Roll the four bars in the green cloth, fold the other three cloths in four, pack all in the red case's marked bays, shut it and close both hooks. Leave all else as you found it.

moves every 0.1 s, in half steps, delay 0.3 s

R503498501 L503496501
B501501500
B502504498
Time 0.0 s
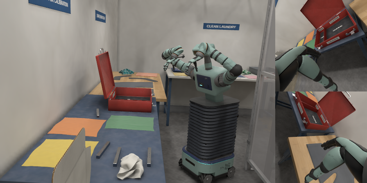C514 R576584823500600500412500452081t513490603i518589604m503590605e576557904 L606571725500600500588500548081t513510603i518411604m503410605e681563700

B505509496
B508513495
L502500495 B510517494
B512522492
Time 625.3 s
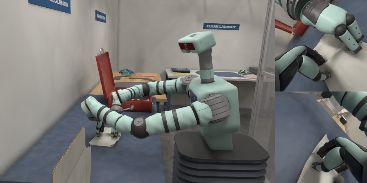C514 R477633549500600500482500402021t513520605i518553605m504553605e515591636 L455633553500600501482501402026t512482604i518444605m503444605e508598490

Rt500506500i500494500m500495500 Li500505500m500504500
Rt500507500i500494500m500495500 Lt501495500i500505500m500505500
Rt500507500i500494499m500495500 Lt500495500i500505500m500505500
Rt500508499i500494498m500494499 Lt500494500i500506500m500505500
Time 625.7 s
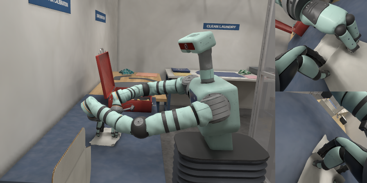C514 R477633549500600500482500402009t512526605i518547606m504547605e515591636 L455633554500600501482501402016t512478604i518449605m503450605e508598490

Rt501506499i500496499m500498499 Lt500494500i500506500m500505500
Rt501511497i499493498m500496498 Lt500493499i500507498m500505500
Rt502515495i498491496m500495497 Lt500492499i499507498m500505500
Rt502516494i498490496 Lt500495499i499504499m500501500
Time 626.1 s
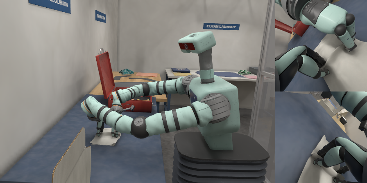C514 R477633549500600500482499402002t512529606i518543606m503543606e515591636 L455633554500600501482501402008t512475605i518454606m503455605e508598490

Rm501494497 Lt501490498i499506498m500502499
Lt501486496i499509496m500503498
Lt501484495i499510496
hold
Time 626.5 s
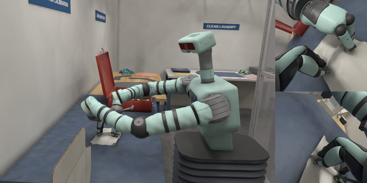C514 R477633549500600499482499402000t511529605i517541605m503543606e515591636 L455633554500600501482501402002t512473605i518459605m503459605e508598490

hold
Lm501503499
hold
R502500499 L502500499
R500494500 L502496499
R501488502 L502488499m500503498
R503482501 L504480499
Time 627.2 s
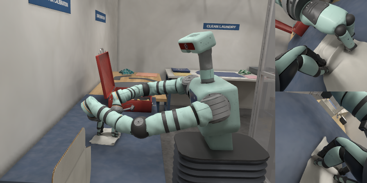C514 R477633549500600499482499402000t511529605i517541605m504542606e515591636 L455633554500600501482501402000t513471605i521459605m503460605e508598490

R502476499 L506476498498500501500
R504474499 L506474498
R504474499502500499500 L504472499
R502472499 L504470499
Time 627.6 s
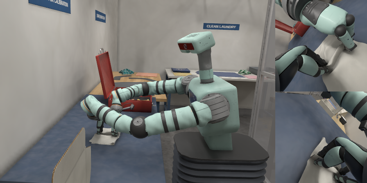C514 R476631549500600499482499402000t511529605i517541605m504542606e515589636 L455632554500600501482501402000t512471605i520460605m503460605e508598490

R501470497 L504470499
R501470497 L504470499
R502466499 L504466499
R504464500 L504462499
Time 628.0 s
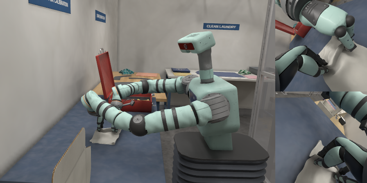C514 R476626549500600500482500402000t511529605i517541605m504542605e514586636 L456626553500600500482500402000t512471605i520461605m503460605e507595489

R504460499 L504460499
R502460499 L504460499
R502458499 L506458498
R504456499500498500500 L504456499
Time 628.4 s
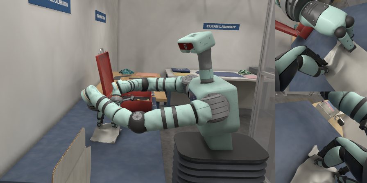C514 R477619549500600500482500402000t511529605i517541605m504542605e513582636 L456619553500600500482500402000t512471605i520461605m503460605e506591489

R504456499 L504456499500498500500
R504458499 L503458497
R504458499 L503458497
R504458499500498500500 L505458496
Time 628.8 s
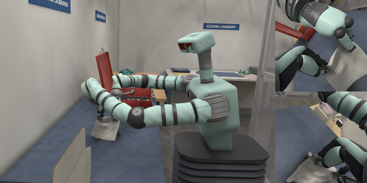C514 R477610549500600500483500401000t511529605i517541605m504542605e513577636 L456610553500600500482500402000t512471605i520461605m503460605e505586489

R504458499 L506458498500498500500
R504460499500498500500 L507460495500496500500
R506460498500496500500 L509460494500496500500
R509458496500494500500 L510458492500496500500
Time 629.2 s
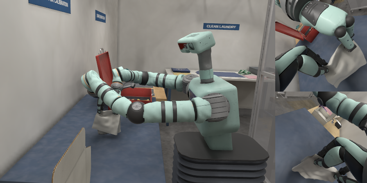C514 R477601549500600500484500401000t511529605i517541605m504542605e512571635 L456602553500600500483500401000t512471605i520461605m503460605e504581489

R512458497500494500500 L510458492500494500500
R514458497500494500500 L512458491502492499500
R513458495500492500500 L513460490500492500500
R513460495500492500500 L513460490500492500500
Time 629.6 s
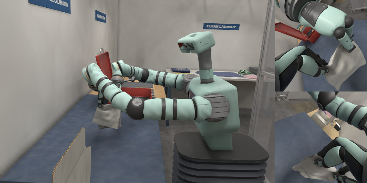C514 R478593549500600500487500401000t511529605i517541605m504542605e512567634 L457593552500600500486500401000t512471605i520461605m503460605e504577488

R512464497500492500500 L513462490500492500500
R512466497500492500500 L513466490500494500500
R512470497500494500500 L512470491500494500500
R510474498500496500500 L509474494500494500500
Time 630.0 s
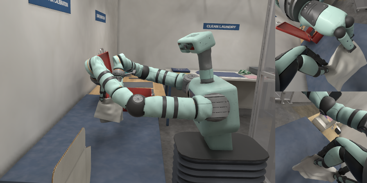C514 R480584548500600500492500400000t511529605i517541605m504542605e512562632 L459585550500600500493500400000t512471605i520461605m503460605e504573484

R506480498500496500500 L507480497
R504490499
hold
hold
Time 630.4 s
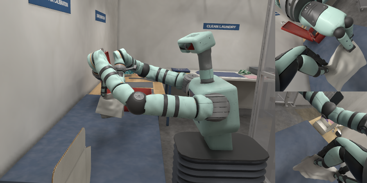C514 R482578547500600500497500400000t511529605i517541605m504542605e512559631 L461578548500600500497500400000t512471605i520461605m503460605e504569482

hold
hold
L503496497
hold
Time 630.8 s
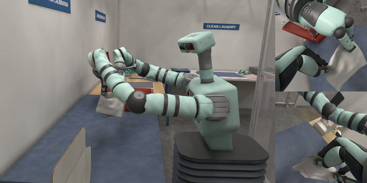C514 R482577547500600500498500400000t511529605i517541605m504542605e512558631 L461577548500600500498500400000t512471605i520461605m503460605e504569482

hold
hold
hold
hold
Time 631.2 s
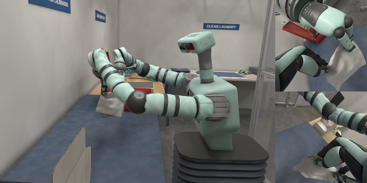C514 R482577547500600500498500400000t511529605i517541605m504542605e512558631 L461577548500600500498500400000t512471605i520461605m503460605e504569482

hold
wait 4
B500497500
B499491500
L503498503 B498485500
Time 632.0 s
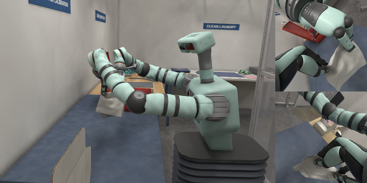C514 R482577547500600500498500400000t511529605i517541605m504542605e512558631 L461577548500600500498500400000t512471605i520461605m503460605e504569482

B498480500
B498474501
B497467501
B496462501
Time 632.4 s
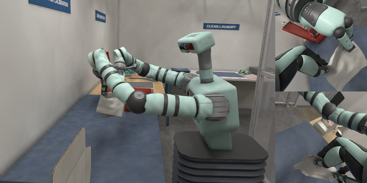C514 R483577550500600500498500400000t511529605i517541605m504542605e513558634 L462577550500600500498500400000t512471605i520461605m503460605e505569485

B496457501
B495452500
B494448500
B494444501
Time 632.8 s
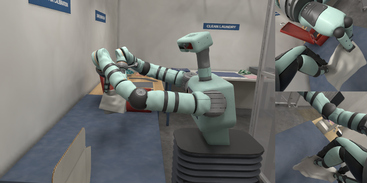C514 R484577564500600500498500400000t511529605i517541605m504542605e514558648 L463578564500600500498500400000t512471605i520461605m503460605e506569499

B494440501
B494437501
B494434501
B493432501
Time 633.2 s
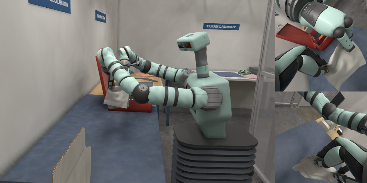C514 R487577586500600500498500400000t511529605i517541605m504542605e516558670 L466577587500600500498500400000t512471605i520461605m503460605e509569521

B493430501
B493429501
B493428501
B493428502
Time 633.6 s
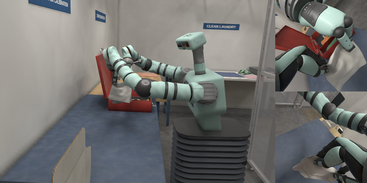C514 R490577615500600500499500400000t511529605i517541605m504542605e519558699 L469578615500600500498500400000t512471605i520461605m503460605e513569550

B493428502
B493429501
B493431501
B493432501
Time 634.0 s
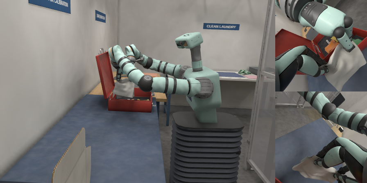C514 R493577646500600500499500400000t511529605i517541605m504542605e522558730 L472577647500600500499500400000t512471605i520461605m503460605e516569581

B493435501
B493437501
B494441501
B495445501
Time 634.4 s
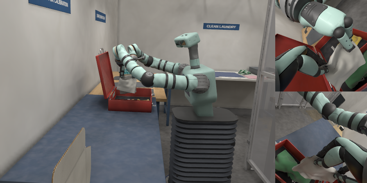C514 R497577677500600500500500400000t511529605i517541605m504542605e525558760 L476577677500600500499500400000t512471605i520461605m503460605e520569611

B495449501
B495453501
B496458500
B496463500
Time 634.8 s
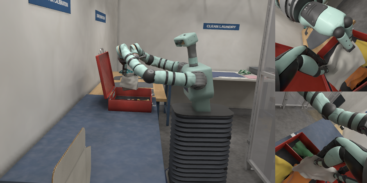C514 R499577703500600500500500400000t511529605i517541605m504542605e528558786 L478577703500600500499500400000t512471605i520461605m503460605e523569637

B497469501
B497475501
B498481500
B499487500
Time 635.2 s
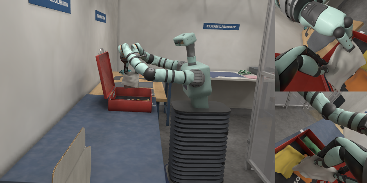C514 R501577722500600500500500400000t511529605i517541605m504542605e529558805 L480577722500600500500500400000t512471605i520461605m503460605e525569656

B499493500
hold
hold
hold
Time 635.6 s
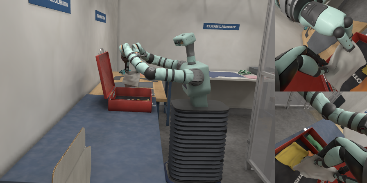C514 R502577730500600500500500400000t511529605i517541605m504542605e530558814 L481577731500600500500500400000t512471605i520461605m503460605e525569665

hold
hold
hold
hold
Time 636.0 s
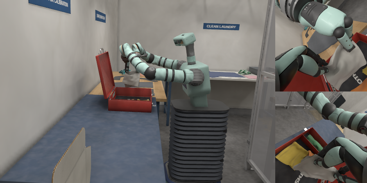C514 R502577730500600500500500400000t511529605i517541605m504542605e530558815 L481577731500600500500500400000t512471605i520461605m503460605e526569665

hold
hold
hold
hold
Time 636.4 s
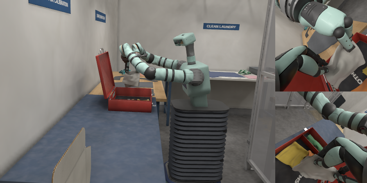C514 R502577731500600500500500400000t511529605i517541605m504542605e530558815 L481577731500600500500500400000t512471605i520461605m503460605e526569665

R496502491 L496502489
R489508478 L487508479
R483514468500502500500 L482514471
R477516464 L480516465500502500500
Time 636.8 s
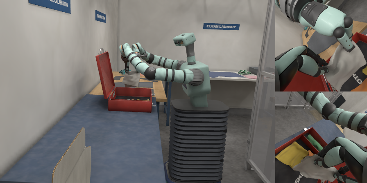C514 R502577730500600500500500400000t511529605i517541605m504542605e530558815 L481577731500600500500500400000t512471605i520461605m503460605e526569665

R477518464 L477516464
R480518467499502503500 L478518468
R484520476 L484520476
R490522485 L490520485
